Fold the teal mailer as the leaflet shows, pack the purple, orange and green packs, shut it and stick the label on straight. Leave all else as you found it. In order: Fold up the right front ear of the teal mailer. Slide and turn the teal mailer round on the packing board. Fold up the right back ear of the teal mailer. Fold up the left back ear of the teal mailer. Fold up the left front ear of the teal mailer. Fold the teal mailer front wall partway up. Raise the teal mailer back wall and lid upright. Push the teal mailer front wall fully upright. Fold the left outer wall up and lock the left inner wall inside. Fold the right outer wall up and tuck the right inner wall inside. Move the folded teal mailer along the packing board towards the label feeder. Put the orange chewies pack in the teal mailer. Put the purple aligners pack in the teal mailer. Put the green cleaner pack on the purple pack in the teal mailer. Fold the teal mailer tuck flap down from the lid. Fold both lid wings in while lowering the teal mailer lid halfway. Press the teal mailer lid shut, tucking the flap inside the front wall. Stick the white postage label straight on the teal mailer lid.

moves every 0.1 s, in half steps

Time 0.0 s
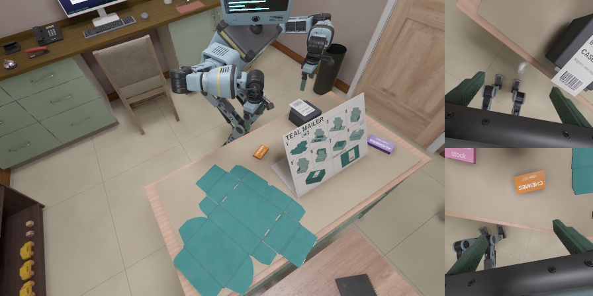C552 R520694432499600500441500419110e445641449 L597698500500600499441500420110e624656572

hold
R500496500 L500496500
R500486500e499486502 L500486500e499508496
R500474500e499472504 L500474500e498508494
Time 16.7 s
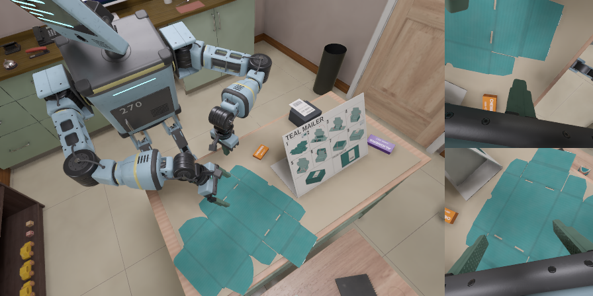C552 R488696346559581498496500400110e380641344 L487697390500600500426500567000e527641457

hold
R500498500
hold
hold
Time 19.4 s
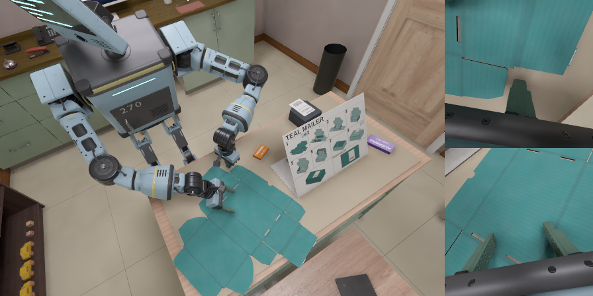C552 R491728348565576497497499400080e383661353 L487729393501600500426501567000e523655459

hold
R498528501
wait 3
R499530502 L503502497
L503504497
hold
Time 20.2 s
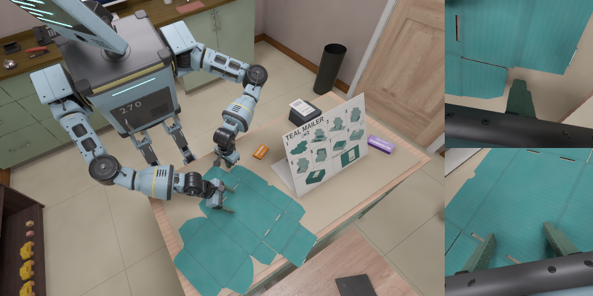C552 R491728348566575497497499400080e383661353 L487729394501600500426501567000e523655459

L501504498
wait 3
L507504494
L512502489
L515502486
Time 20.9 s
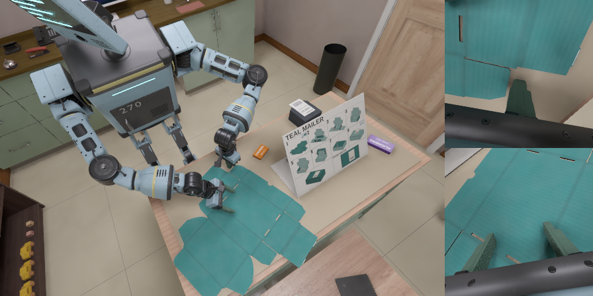C552 R491728348566575497497499400080e383661353 L488729392501600500425501567000e523655459

L506502492
hold
hold
L505502497
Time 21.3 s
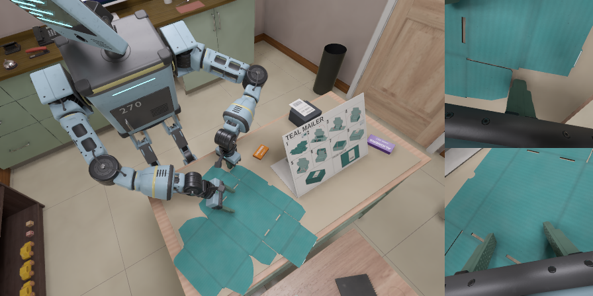C552 R491728348566575497497499400080e383661353 L488729392501600500426501567000e523655459

hold
L505502495
L505502497
hold
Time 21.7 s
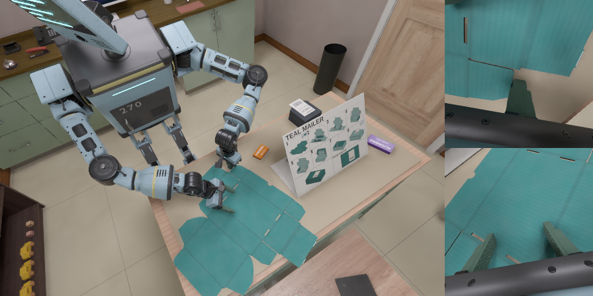C552 R491728348566575497497499400080e383661353 L489729392501600500426501567000e523655459

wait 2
L503502497
hold
L505502495
L507502494
L507502494
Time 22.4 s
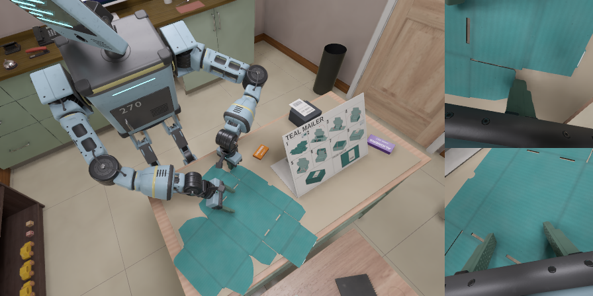C552 R491728348566575497497499400080e383661353 L490729391501600500426501567000e523655458

hold
L507502494
R499532502
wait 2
L507490494490500509500
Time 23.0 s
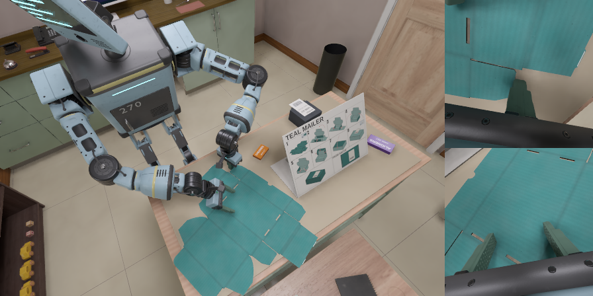C552 R491728348566575497497499400080e383661353 L490729391499600499426500567000e523655458

L508476492479500514500
L512474491470500512500
L513478488466500505500
L517482487466502495500
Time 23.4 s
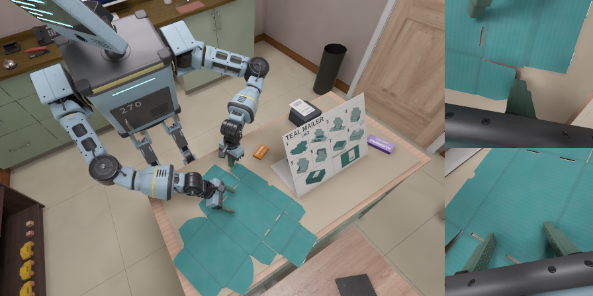C552 R491728348566575497497499400080e383661353 L490723391492597478426509566000e526653470

L519482485469502483500
L524484479471500477500
L528486474472500472500
L539490467474500470500
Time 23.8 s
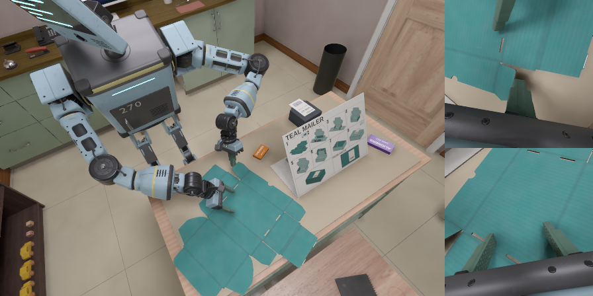C552 R491728348566575497497499400080e383661354 L494719387509590458431536562000e527652476

L546496461480498472500
L555498450495492474500
L567502439511488479500e493500432
L567518439523486486500
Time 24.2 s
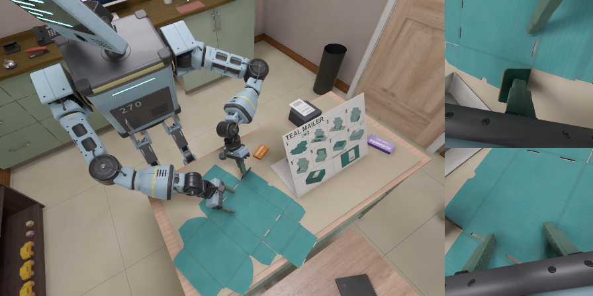C552 R491728348566575497497499400080e383661354 L506719376527587460434548559000e526654468

L559536448527488493500
L544542462520492497500
L532540473510496497500
L517526487503498497500
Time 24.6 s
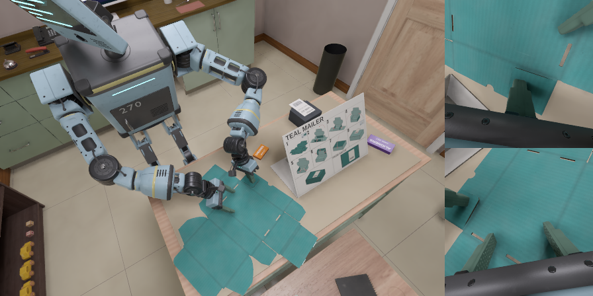C552 R491728348566575497497499400080e383661354 L514726369531591473432542561000e522656455

L507512494
hold
R499534502
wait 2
L513478488506500509500
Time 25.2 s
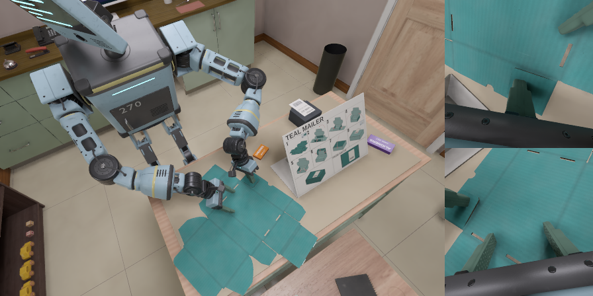C552 R491728348566575497497498400080e383661354 L514726369531591474432541561000e522656455

L519444485515500519500
L510424489518500522500
L495428503518500522515
L480446518521500524500
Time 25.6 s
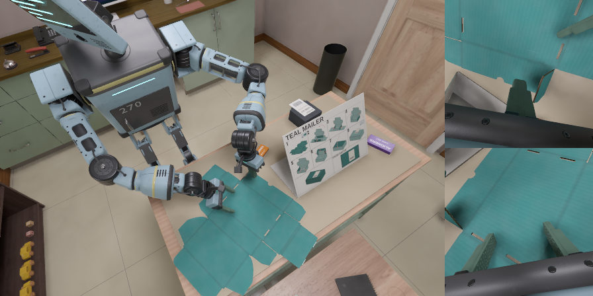C552 R491728348566575497497499400080e383661354 L515710369516598486427521565005e523649452

L469466531521500524535e506478498
L457488540520500522500e505488505
L454506545517498518500
L470536528511500512500
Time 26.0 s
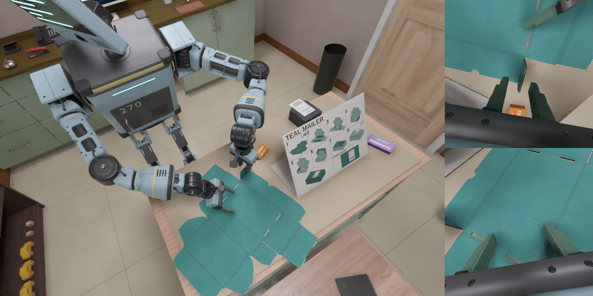C552 R491728348566575497497499400080e383661353 L505708378501600499425502566035e524647453

L493562506
L501574498
R499532502 L505568497500498500482
R497522503 L506542498
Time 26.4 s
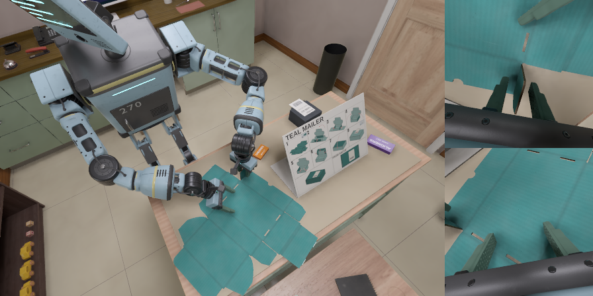C552 R491728348566575497497499400080e383661353 L505722378501600500425500566029e522653453

R497508503 L503516497500500500465
R495496503 L501502498
R495478503
R497438503
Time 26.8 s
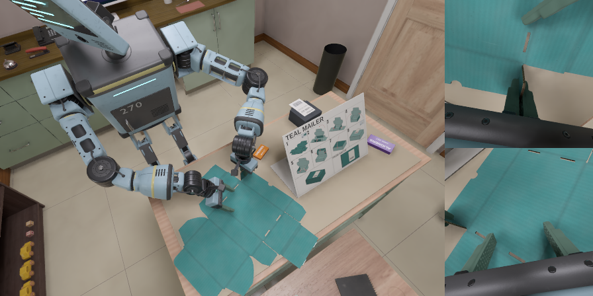C552 R491725349564577498497500400081e382660352 L505722378501600500425500566002e522654452

R498406501e486446469
R500394500e488438470
R500402500e490446478
R501440502500498500500e495468487
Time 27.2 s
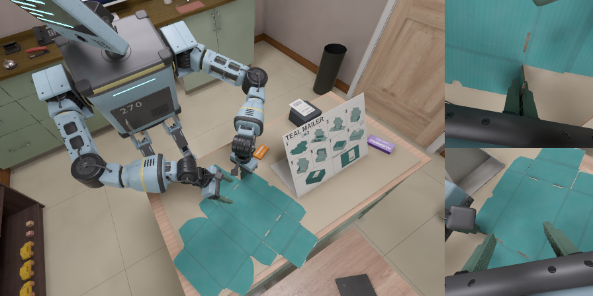C552 R491703349564576498497500400081e380648346 L505722378501600500425500567002e522653452

hold
R498504501
hold
R500502500 L500500500499500502500
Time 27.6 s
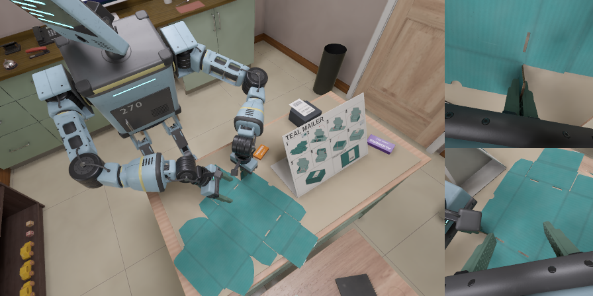C552 R490702349564577498497500400081e379647345 L505722378500600500425500567002e522654452

L503496503488500511500
R496502499502502499497 L498492507478498518500
R469498492503506505500 L463490510478488518500e513498548
R440492483503510510500 L423490508481478515500
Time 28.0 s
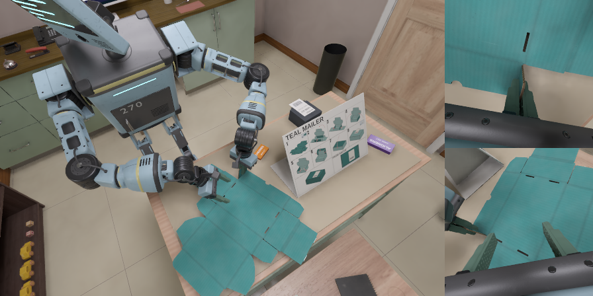C552 R486702348562578497494501400078e377646344 L500720379490598486421501562002e524654461

R422488477503512512497 L402494503486472510500
R418492478505512513495 L397498502491472506500
R420490478505512513500e442478474 L399498500495472503500
R420490478504514514497e442474476 L400500497497472503500
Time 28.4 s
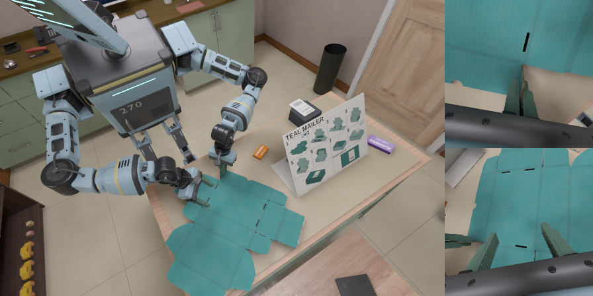C552 R470699343555583495486503401073e364642337 L480720380490597479411501545002e522658460

R417490476504514514500e441478480 L400500495499472502500
R415492477506514515497e440480483 L400500495499470502500
R413486475505514513500e438478485 L399500491498468501500
R409490476506514515496e435480488 L399502491498468501500
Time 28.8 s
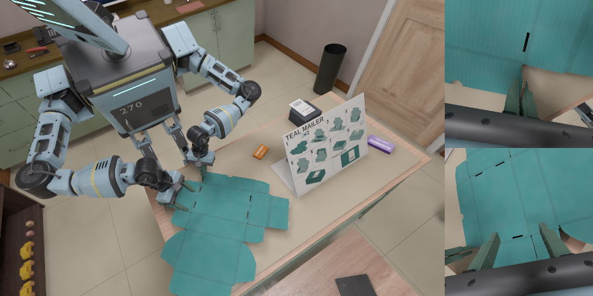C552 R449697337545589491473504404063e351637333 L455720378495597477402500520002e515666448

R406486473506514515500e434478492 L399498487498468501500
R404488473504516515497e433478495 L401500486498468501500
R404488473504516515500e434480499 L405500485498466501500
R403488476506516517497e432482501 L408502487501464502500
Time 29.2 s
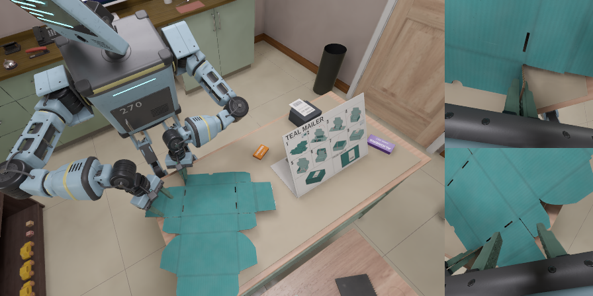C552 R428694331533594490461504408056e335633332 L434720375502597476400500494002e500674433

R402486474506516517500e433480505 L411500484501466502500e417522443
R402488474506516517497e434482509 L415502483500466500500
R404486473504516515500e439482512 L422500479502466499500
R407488475504514515497e441486513 L429504481507468502500
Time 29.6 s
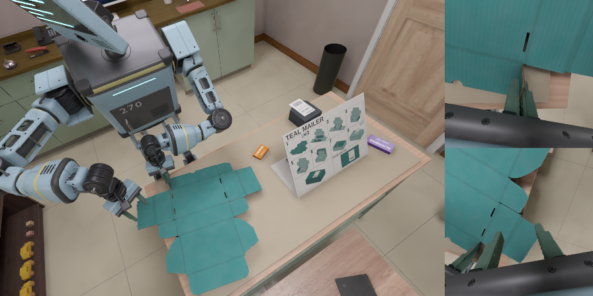C552 R406690325521597490450502414050e321629334 L416720371507598480405501468002e481678422

R414490479506514515500e446488514 L441506480512470505500
R425488480505512513500 L453508479515474509500
R447492487503508510500 L469510483520482513500
R469496494502506506500 L482512488524488512515
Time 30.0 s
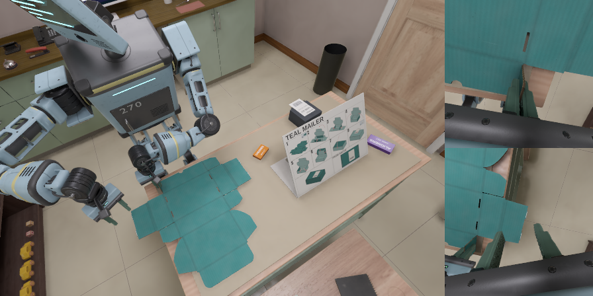C552 R392688322512599492443501418051e310627336 L407722367502600496412500452002e467680417

R489498497 L494508493517494508500
hold
hold
L502500499500500500518
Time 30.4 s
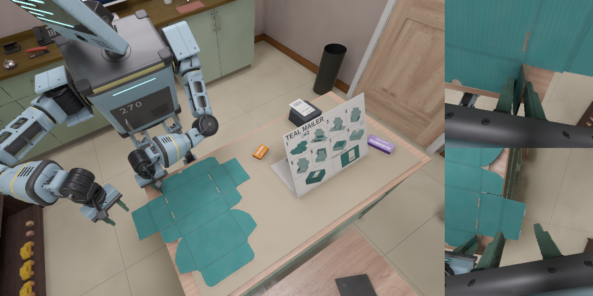C552 R392688322512599492442501419051e309626337 L406723367500600501413500451017e465680416

hold
hold
hold
L500494500
L499458498e517466477
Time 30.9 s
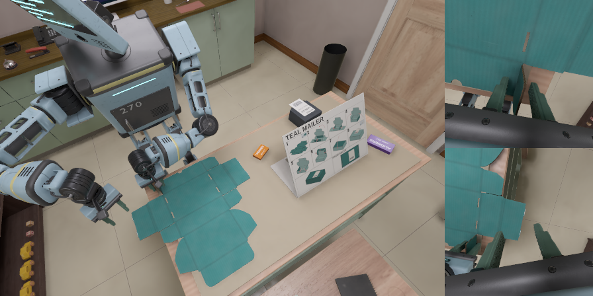C552 R392688322511599492442500419051e309626337 L406722367500600501413500451035e465680416

R502502499500502500492 L504422499498500499510e535430458
R513508493501508502500 L523414500e552416462
R528518487503514503485 L546426502500500500528e566414475
R544528480507522504500 L571452504e581422493
